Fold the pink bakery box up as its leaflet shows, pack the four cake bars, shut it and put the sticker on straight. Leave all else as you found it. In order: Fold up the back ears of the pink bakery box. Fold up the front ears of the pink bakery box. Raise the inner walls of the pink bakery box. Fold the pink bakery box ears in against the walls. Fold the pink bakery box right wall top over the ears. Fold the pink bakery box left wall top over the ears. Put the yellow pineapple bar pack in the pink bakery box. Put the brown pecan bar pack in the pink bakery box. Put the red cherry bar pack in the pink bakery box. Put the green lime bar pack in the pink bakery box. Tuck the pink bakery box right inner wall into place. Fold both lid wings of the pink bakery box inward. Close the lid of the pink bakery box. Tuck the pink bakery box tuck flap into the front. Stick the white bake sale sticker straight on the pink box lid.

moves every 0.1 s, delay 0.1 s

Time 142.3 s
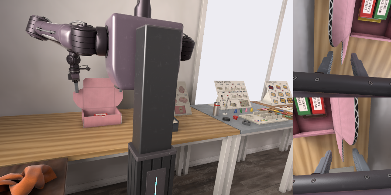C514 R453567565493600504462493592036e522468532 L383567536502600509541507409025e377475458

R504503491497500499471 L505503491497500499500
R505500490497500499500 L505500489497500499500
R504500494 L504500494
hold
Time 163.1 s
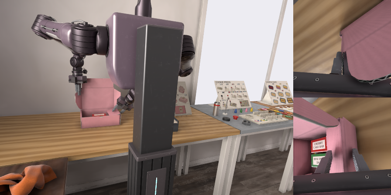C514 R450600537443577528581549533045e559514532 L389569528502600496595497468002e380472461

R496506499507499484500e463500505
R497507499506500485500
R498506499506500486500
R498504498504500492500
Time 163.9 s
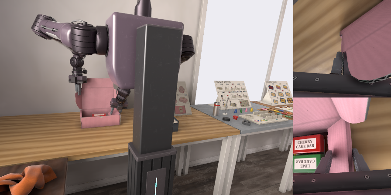C514 R449602537467586539591519537045e542516532 L389569528502600496595497468002e380472461

R501503496501501497500
R502505494502501494500
R502506495503501493500
R501508497502500494497
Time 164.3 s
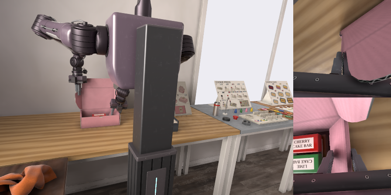C514 R450604536473587541592511536036e537518531 L389569528502600496595497468002e380472461

R501509498501500495500
R501509498501500496500
R501508499501500497500
R501507499
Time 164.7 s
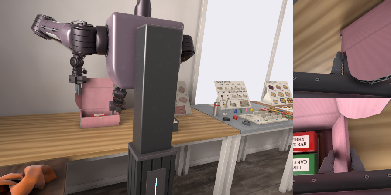C514 R450607536480588544593503536034e532520529 L389569528502600496595497468002e380472461

R501504499500499499500
hold
hold
hold
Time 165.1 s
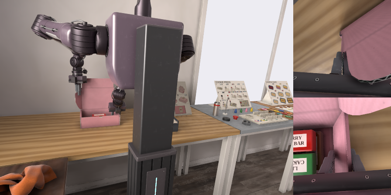C514 R450608536481588544593501536034e531520529 L389569528502600496595497468002e380472461

R501499499500500500500 L501499499500500500500
hold
R501499500
L502499499
hold
R501499499500500500490
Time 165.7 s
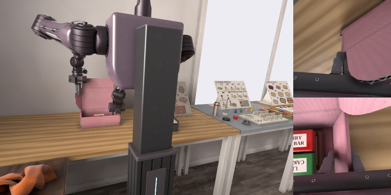C514 R450608536482588544593501536033e531520529 L389569528502600496595497468002e380472461

R502500498501501500490
R502500497501501500490
R502500497501501500490
R501500498500500500490
R503500500500500499490
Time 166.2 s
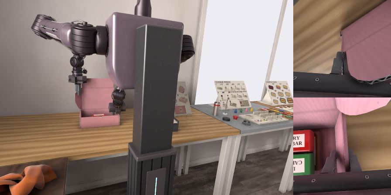C514 R450608535482587546594501535025e531521529 L389569528502600496595497468002e380472461

R505500500500500499490
R505500501500500500490
R504500501500500500492
R503500500500500500493
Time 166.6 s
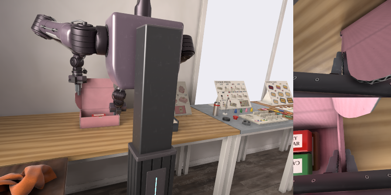C514 R452608536483587546594500535012e532521529 L389569528502600496595497468002e380472461

R502499500500499500495
R501499500500499500495
R501499499500500500495
hold
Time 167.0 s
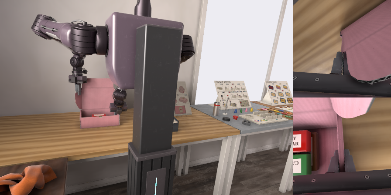C514 R452608536483587546594500535009e532520529 L389569528502600496595497468002e380472461

hold
hold
hold
hold
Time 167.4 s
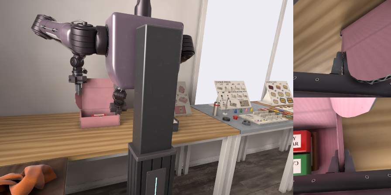C514 R452608536483587546594500535009e532520529 L389569528502600496595497468002e380472461

hold
hold
R501504499500500499506
R502509499501500497500
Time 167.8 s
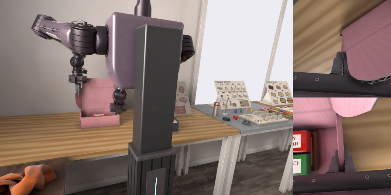C514 R452608536484587546594499535008e532521529 L389569528502600496595497468002e380472461

R502514499
R502518500
R502520500500500497506
R503521500
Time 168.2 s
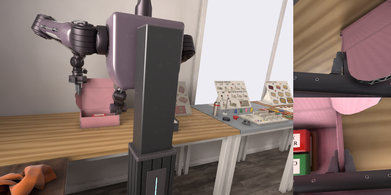C514 R453610536484587546594499535010e531521529 L389569528501600497595498468002e380472461

R503519500
hold
R502517501
hold
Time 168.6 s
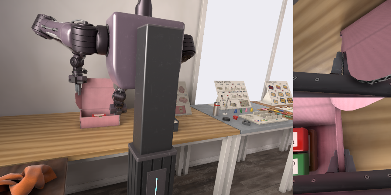C514 R453611536485589543594499535010e531521528 L389569528502600497595497468002e380472462

hold
hold
hold
hold
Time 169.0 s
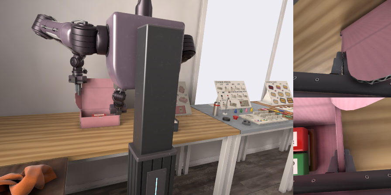C514 R453611535485589543594498535010e531521528 L389569528501600497595498468002e380472462

R502508501504501500490
R503501501504502500524
R503500500
R502499501505501499500
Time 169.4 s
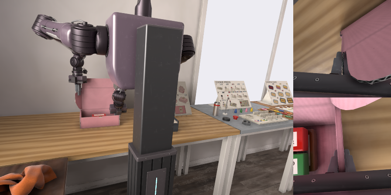C514 R453611535485589543594499535010e531522528 L389569528502600495595497468002e380472462

hold
hold
hold
R502498499
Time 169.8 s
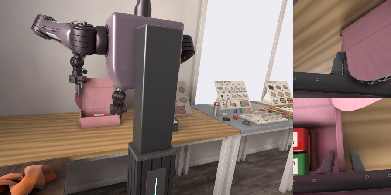C514 R453611536486588545594497534034e531522528 L389569528502600496595497468002e380472461

R504476495
R506451491501499500506
R511441495498495500500e509472515
R516440502495490500500e517446524
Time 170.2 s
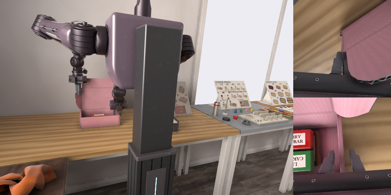C514 R454597533485588545593497536034e533516531 L389569528502600496595497468002e380472461

R520442508492486499500e528431524
R521444512490483497500e533428516
R515446516489478493500e523429507
R505449521489475488500e503435499
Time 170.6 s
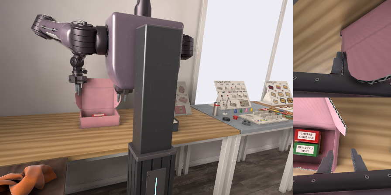C514 R462572537479593530582500557040e545486538 L389569528502600496595497468002e380472461

R493457526487474485500e478445494
R483468527485474484500e454453488
R478483523484480488500e443472486
R477495516485488493500e445492486
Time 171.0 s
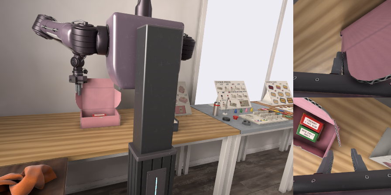C514 R457555549494600504554500584040e529466534 L389569528502600496595497468002e380472462

R487500508491495497500e465499490
hold
hold
hold
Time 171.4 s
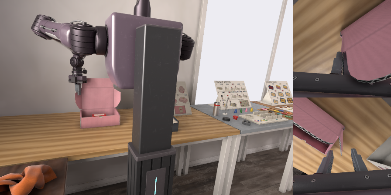C514 R452555552499600492548507588040e521465531 L389569528502600496595497468002e380472461

R501500499
hold
R501505497502500500491 L501499499500500499511
R502513494506502501500 L501499499
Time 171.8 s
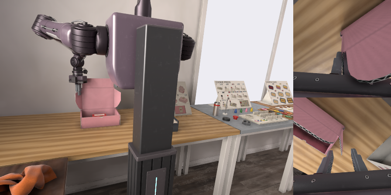C514 R452556552499600493548507587040e521465532 L389569528502600496595497468002e380472461

R502519494507503502479
R501521496
R501519498500500500490
R500515499500500500500
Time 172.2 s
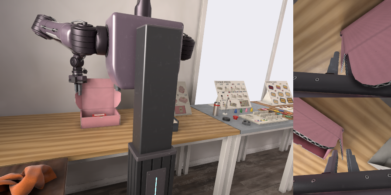C514 R452564550497600499550502587013e522470533 L389569528502600496595496468013e380472461

R501510500 L500499497502500500500
R502506499 L499498493505500499500
L500497492505499499500
R501500498 L501498495503499500500
